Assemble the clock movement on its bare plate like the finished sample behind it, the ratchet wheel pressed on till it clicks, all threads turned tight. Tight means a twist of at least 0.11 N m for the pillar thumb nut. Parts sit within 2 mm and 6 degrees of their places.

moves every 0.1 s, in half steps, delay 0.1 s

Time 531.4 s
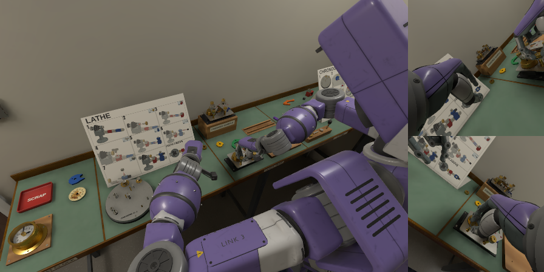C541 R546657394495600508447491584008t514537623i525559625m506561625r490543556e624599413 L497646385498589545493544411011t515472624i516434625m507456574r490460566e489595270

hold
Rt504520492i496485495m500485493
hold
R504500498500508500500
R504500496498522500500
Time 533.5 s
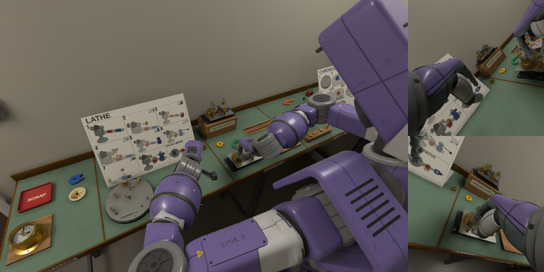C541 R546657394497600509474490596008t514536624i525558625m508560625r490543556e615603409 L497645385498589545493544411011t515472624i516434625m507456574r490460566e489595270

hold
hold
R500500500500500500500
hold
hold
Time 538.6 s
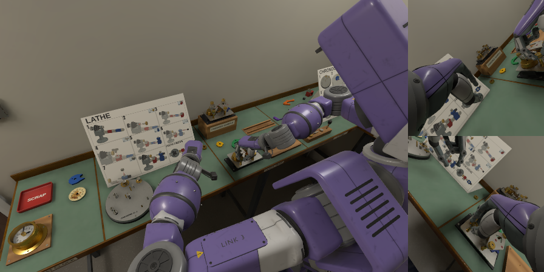C541 R546657394493600506428491568007t513537623i525558625m507561625r490541560e632598416 L497645385498589545493544411011t515472624i516434625m507456574r490460566e489595270

hold
R506500499500508500500
R506502499t508520492m499482492r500501498
R504502500500500498500
hold
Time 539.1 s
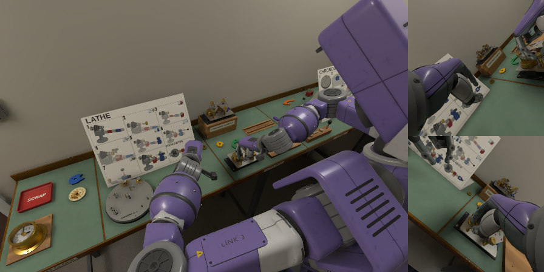C541 R546657394494600507439491579007t512538623i526557625m507562626r490542557e626599414 L497646385498589545493544411011t515472624i516434625m507456574r490460566e489595270

Rt508520492i495486495m498484493r500501499
R504502498500506498500
R504502498500518498500m497483492
R504502498500524500500
R504502496500516500500t509520492i495483493
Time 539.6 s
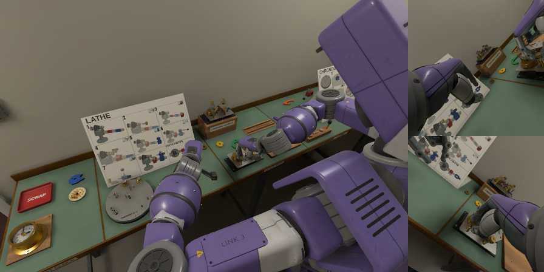C541 R546657394495600508446491584007t514538623i525559626m505559625r490543555e624600413 L497646385498589545493544411011t515472624i516434625m507456574r490460566e489595270

Rm501488494
hold
hold
R502500500500500500500
hold
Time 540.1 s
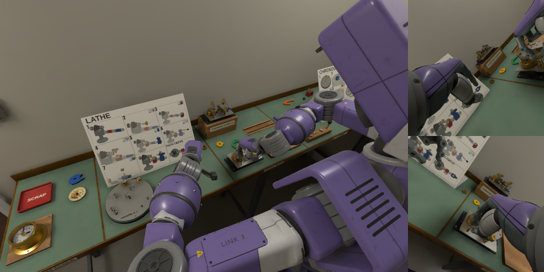C541 R546657394495600508450491586007t515538623i525560626m506559625r490543555e622601412 L497646385498589545493544411011t515472624i516434625m507456574r490460566e489595270

hold
hold
R500500500500500500500
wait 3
Rt506517494i497486495m500489495
Rt502506498i499495498m500496498
Rt500499500i500501500m500501500
Rt500499500m500502500
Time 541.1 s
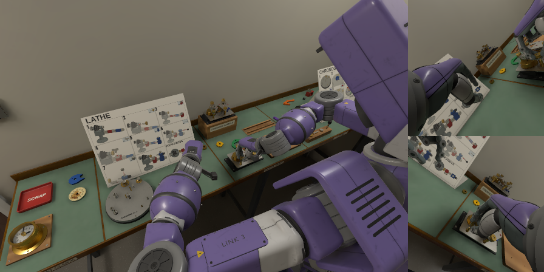C541 R546657394494600508450490586008t514537624i525560626m506559625r490543555e623601412 L497645385498589545492544411011t515472624i516434625m507456574r490460566e489595270

Rt500498500i499502500m500502500
Rt501498500i499502500m500502500
Rt501495500i499505499m500505500r500499501
Ri499505499m500505500r500499505
Rt500496501i499503499m501505500r500498508
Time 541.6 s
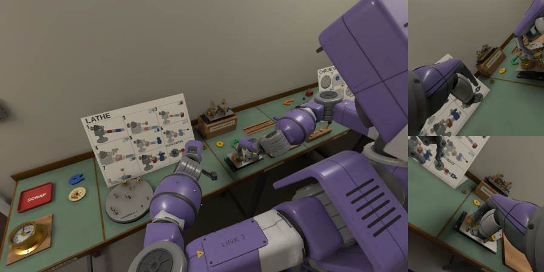C541 R546657394494600508450490586017t515532624i524565626m506564625r490543556e623601412 L497645385498589545493544411011t515472624i516434625m507456574r490460566e489595270

Ri500500499m501500500r500498508
Ri500498500r500499505
Rt500499500m500498500r500499503
hold
hold
R502496500500498498500r500500501
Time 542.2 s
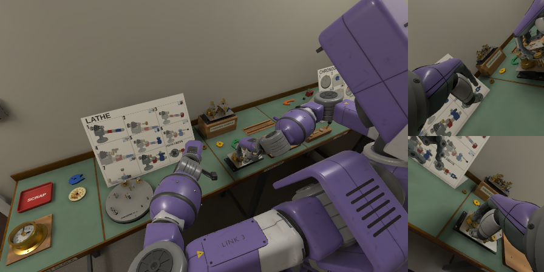C541 R546657394494600508450490586021t515529624i524565626m506565625r490540565e622601412 L497645385498589545493544411011t515472624i516434625m507456574r490460566e489595270

R502494500502488498500
R500496502502460498500
R500500504502432500500e564474522
R502500504502418502500
R502500504500414502500e576464519
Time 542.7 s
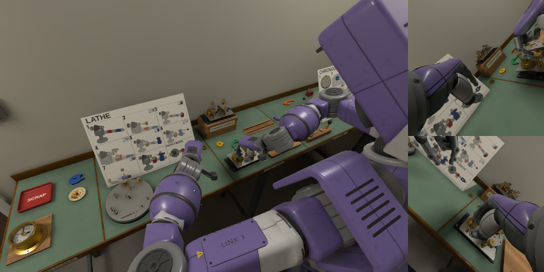C541 R546656394494600508429490569021t515529624i524565626m506565625r490540566e629598415 L497645385498589545493544411011t515472624i516434625m507456574r490460566e489595270

R500500502500416502500
R500498502500420502500
R500500502500448502500e516464503
R498504502
hold
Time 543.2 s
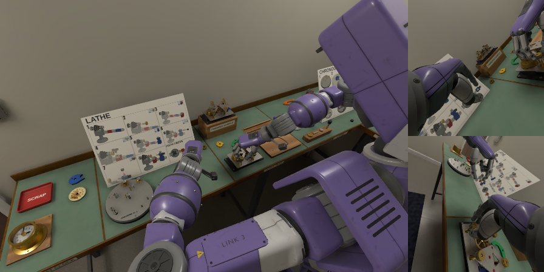C541 R546656395489599503401489508021t515529624i524565626m506565625r490540566e642588418 L497645385498589545492544411011t515472624i516434625m507456574r490460566e489595270

hold
hold
Rt500502500i500497500m500497500
Rt500505500i500494500m500495500
Rm500495500
Rt500504500i500494500m500495500
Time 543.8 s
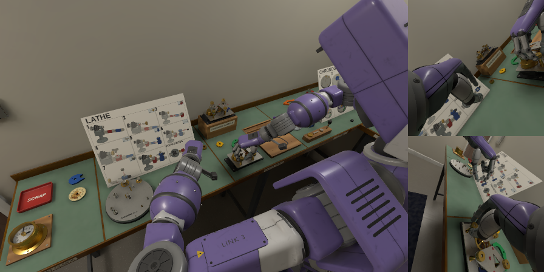C541 R546657395488599503401488507015t515532624i524561626m506562625r490540566e642588418 L497645385498589545493544411011t515472624i516434625m507456574r490460566e489595270

Rt500499500i500494500m500499500
Rt501505499i499497499m500497499
Rt502515495i498493497m499493496r500500497
R502502500t503523492i498491496m499489495
R502502500500502500500t502517494i499492497m500492496r500500497
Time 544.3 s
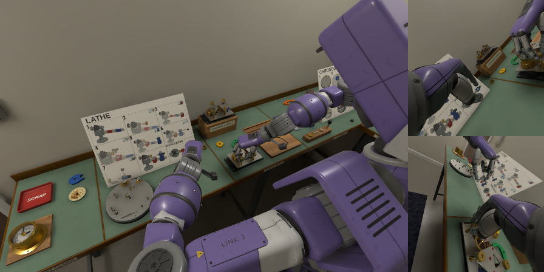C541 R546657394489599503401488507010t515534624i524558626m506560625r490540565e642588418 L497645385498589545493544411011t515472624i516434625m507456574r490460566e489595270

R502500500500518500500t501516494i498491496m500491496r500500497
R502500500500536500500
R504500500500546500500t501516494i498490496r500500497
R504500500500548500500t502519493i498489496m500489495r500501497e480528496
R504500500502546500500t503520492i497487495m499486494
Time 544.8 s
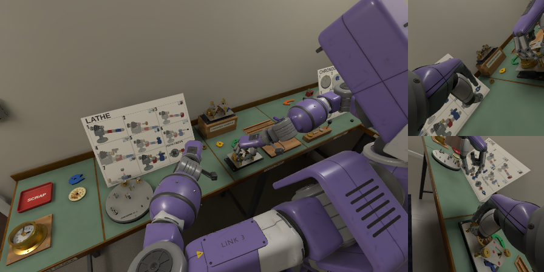C541 R546657394490599505406488533008t514536623i524558625m506561625r490540560e641594418 L497646385498589545493544411011t515472624i516434625m507456574r490460566e489595270

R506500499502544500500t504521492m499485493r500501497
R506500499500530500500t505520492i497487495
Rt507519492m500483492r500501498
hold
R504500502i496486494r500501499
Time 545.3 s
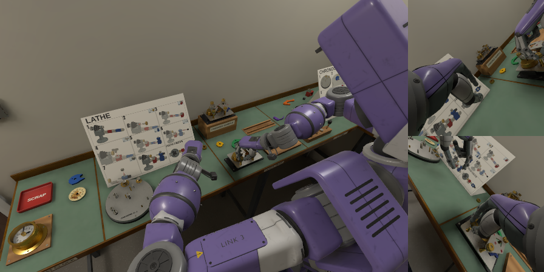C541 R546657394491599508418488555006t512538623i526558625m506561626r490542557e635599416 L497645385498589545493544411011t515472624i516434625m507456574r490460566e489595270

R504500502500502500500
R504500500500514500500e486498497
R504500500500526498500
R502500498500520498500t507519493i495484494r500501500
hold
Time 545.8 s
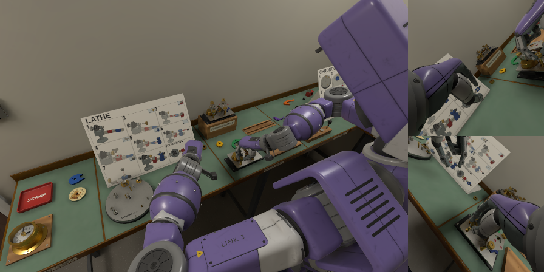C541 R546657394492599509425488565006t512538623i526559625m506560626r490543556e633599416 L497646385498589545493544411011t515472624i516434625m507456574r490460566e489595270

hold
hold
R504500498500514498500
R502500496500526498500t509520492i495483493
R502502496500520500500
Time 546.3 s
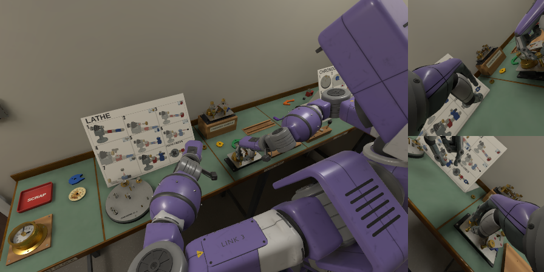C541 R546657394493599509430488571007t513538623i526559626m506560626r490543556e630600415 L497646385498589545493544411011t515472624i516434625m507456574r490460566e489595270

hold
R504500498
R504500498500500498500
hold
R504500498500502498500
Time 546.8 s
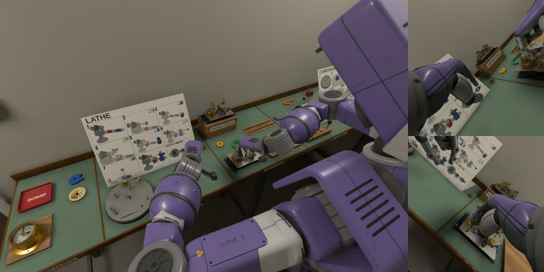C541 R546657394493599510435488575007t513538623i525559626m506560626r490543556e628602414 L497646385498589545493544411011t515472624i516434625m507456574r490460566e489595270

R502500496500514498500t510520492
R502502496500526500500
R502500496500520500500
R502500496
hold
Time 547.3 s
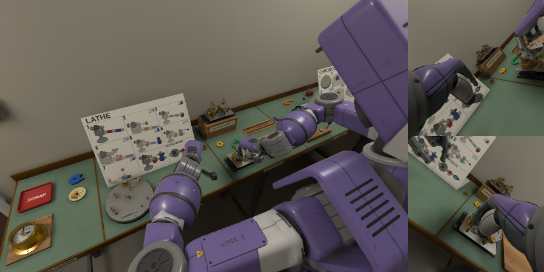C541 R546657394494599511445488583007t513537623i525559626m506560625r490543556e624603412 L497646385498589545493544411011t515472624i516434625m507456574r490460566e489595270

hold
R500500500500500500500
Rt511520491i495482492
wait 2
R500500500
hold
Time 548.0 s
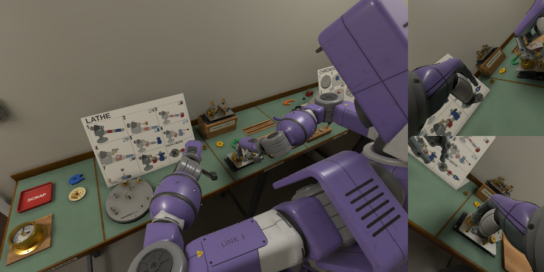C541 R546657394494599511445488583007t519537623i525557625m506559625r490543556e624604412 L497646385498589545493544411011t515472624i516434625m507456574r490460566e489595270

Rt501520493i496485494
Rt492514494i497490496m499489494
Rt491507497i498492497m499490495
Rt491506496
Rt492505496i498492497
Ri497493497
Rt494501497i498495498m500492496r500499501
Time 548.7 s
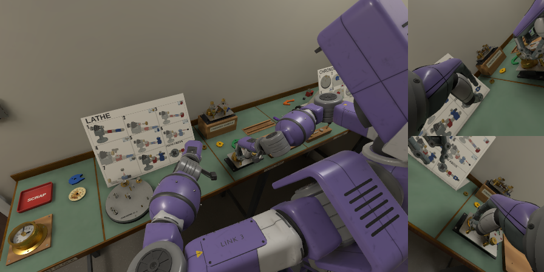C541 R545657394494599511445487583000t527550618i523555624m505557624r490543556e624604412 L497646385498590545493544411011t515472624i516434625m507456574r490460566e489595270

Rt492491501i499503501m501498498r500498504
Rt490479504i501511502m501505500r500499506
Rt490475506i501513503m501508501r500498508
Rt488474507m501507501r500499507
Rt489482504i500504500m501505500r500499504
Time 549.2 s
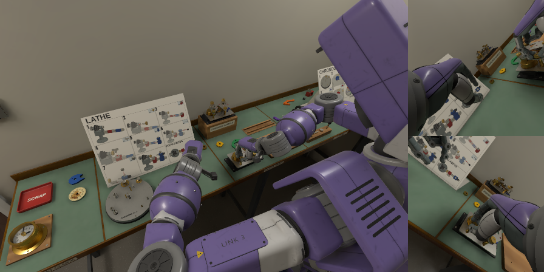C541 R546657394494599511445488583018t519532621i523566627m506563625r490541563e624603412 L497645385498589545492544411011t515472624i516434625m507456574r490460566e489595270

Rt496496502i500500499m500501500
Rt500503501i500498499
Rt502506500
Rm500499500
Rt501503500i500499499
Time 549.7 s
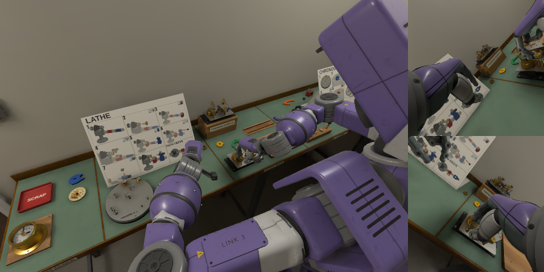C541 R546657394494599511445488583025t514526624i523567626m506565625r490541566e624604412 L497645385498589545493544411011t515472624i516434625m507456574r490460566e489595270

R500488500t501494500i500506499m500507500 Lt500507500i499492500
R500470500t501488500i500512499m500513500 Lt500513500i499486500
R509452507500498500500t500484501i500517500m500517500 Lt500517500i500482500
R520440516502494502500t500483501i500518500m500518500 Lt500518500i500482500
R539448535507488505500t500485501i500515500m500515500e566462524 Lt500516500i500485500
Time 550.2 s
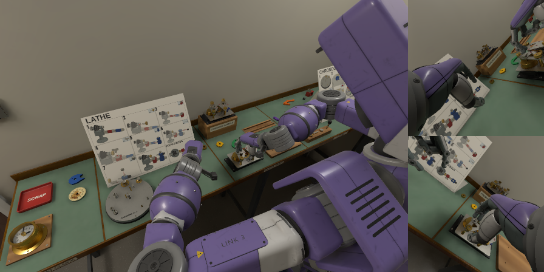C541 R547650395494599511444487582050t515514624i524580626m506579625r490541566e625601413 L497645385498589545493544411033t515485624i515419626m507456574r490460566e489595270

R565474556513480509500t500490500e613472526 Li500491500
R581494569515476513500e648486517
R587500570515474513500e663492501
R585498569515474513500e661490481 Li500501500
R583500569515474513500e659492463
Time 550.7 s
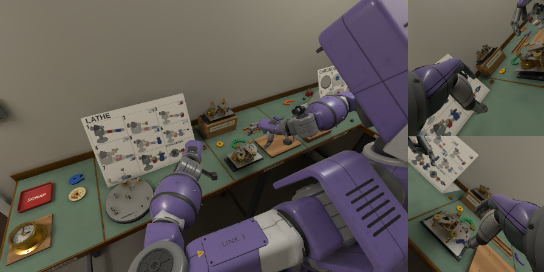C541 R566644411481596521431472567075t515502625i524592626m506592625r490541566e656595418 L497646385498589545492544411052t515499624i515407626m507456574r490460566e489595270

R583498569513476513500e648490448
R580502565513478511500e627490442
R572500558513480509500
R552500543509484507500
R533500527505490506500
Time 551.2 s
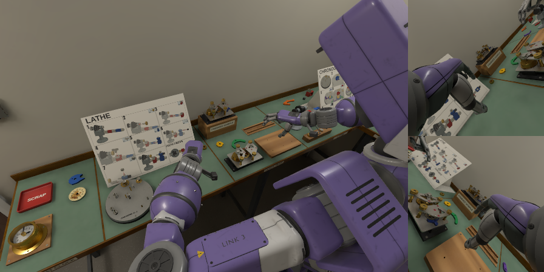C541 R586644429467590527423457547075t515502625i524592626m506592625r490541566e692592405 L497645385498589545492544411052t515499624i515408626m507456574r490460566e489595270

R511500511
hold
R498500500500500500500
hold
hold
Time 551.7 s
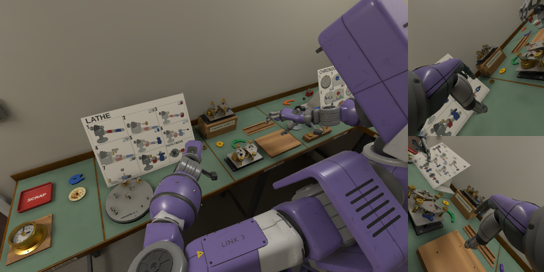C541 R588644431464589527422455544075t515502625i524592626m506592625r490541566e697592401 L497645385498589545493544411052t515499624i515408626m507456574r490460566e489595270

hold
hold
hold
hold
hold
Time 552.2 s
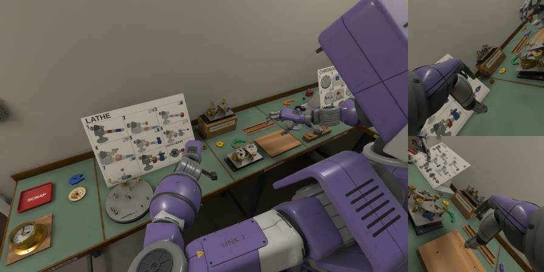C541 R588644431464589527422455544075t515502625i524592626m506592625r490541566e697592401 L497645385498589545493544411052t515499624i515408626m507456574r490460566e489595270

done
